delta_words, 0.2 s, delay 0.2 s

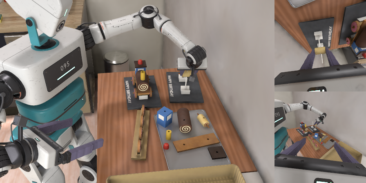R -169 610 610, 63 35 69, 75 -4 -66, 128. L 233 791 1196, 1 76 65, -100 0 1, 47. Base. Camera 929, -1 60 80, 100 2 0

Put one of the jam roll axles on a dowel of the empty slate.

R right 0 L down 47 tipaway 0 close 1 B500500500
